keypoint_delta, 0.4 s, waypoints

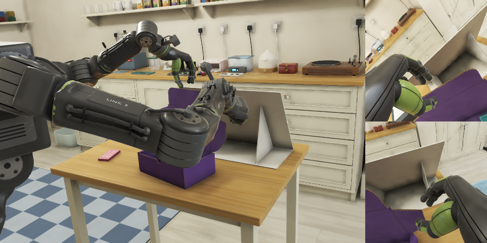R 111 321 1060, -27 70 66, 92 -1 39, 31, tips 15 24 124, 23 70 125, 6 70 125, -10 40 66, -21 39 59. L -8 222 1193, 12 99 12, -70 17 -69, 32, tips 15 -23 124, 24 -70 125, 6 -71 125, -10 -40 67, -21 -39 60. Base. Camera 1335, -2 29 96, 100 8 0

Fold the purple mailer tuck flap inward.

R500500500495500498504500501t500499500i500500500m500500500r500500500l500500500 L504543505504498504497500498t500500500i500499500m500500499r500500499l500500500 B500500500
